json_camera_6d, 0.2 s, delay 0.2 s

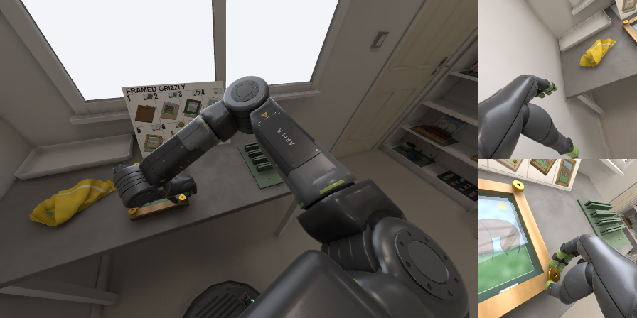R -195 128 554, -5 71 71, 49 -60 64, 22, tips 15 24 124, 24 61 125, 7 60 126, -10 40 66, -21 39 60. L -490 197 36, -6 70 71, 59 60 -55, 96, tips 15 12 123, 21 -106 124, 4 -106 125, -13 -107 122, -28 -104 102. Base. Head -36 41. Camera 541, 6 -71 -71
{"right": {"position": [-0.195, 0.128, 0.554], "rotation": [-0.871, -0.379, 0.311, 0.487, -0.599, 0.635], "gripper": 0.022, "thumb": [0.015, 0.024, 0.124], "index": [0.024, 0.061, 0.125], "middle": [0.007, 0.060, 0.126], "ring": [-0.010, 0.040, 0.066], "little": [-0.021, 0.039, 0.060]}, "left": {"position": [-0.490, 0.197, 0.036], "rotation": [0.808, -0.383, 0.448, 0.586, 0.597, -0.547], "gripper": 0.096, "thumb": [0.015, 0.012, 0.123], "index": [0.021, -0.106, 0.124], "middle": [0.004, -0.106, 0.125], "ring": [-0.013, -0.107, 0.122], "little": [-0.028, -0.104, 0.102]}, "base": [0.000, 0.000, 0.000], "head": [-0.630, 0.707]}

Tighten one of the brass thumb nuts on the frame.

{"right": {"position": [-0.196, 0.129, 0.554], "rotation": [-0.872, -0.379, 0.311, 0.487, -0.599, 0.636], "gripper": 0.003, "thumb": [0.016, 0.039, 0.121], "index": [0.022, 0.053, 0.123], "middle": [0.006, 0.053, 0.122], "ring": [-0.010, 0.040, 0.064], "little": [-0.021, 0.040, 0.058]}, "left": {"position": [-0.490, 0.197, 0.036], "rotation": [0.808, -0.382, 0.449, 0.586, 0.597, -0.547], "gripper": 0.096, "thumb": [0.015, 0.012, 0.123], "index": [0.021, -0.106, 0.124], "middle": [0.004, -0.106, 0.125], "ring": [-0.013, -0.107, 0.122], "little": [-0.028, -0.104, 0.102]}, "base": [0.000, 0.000, 0.000], "head": [-0.630, 0.707]}
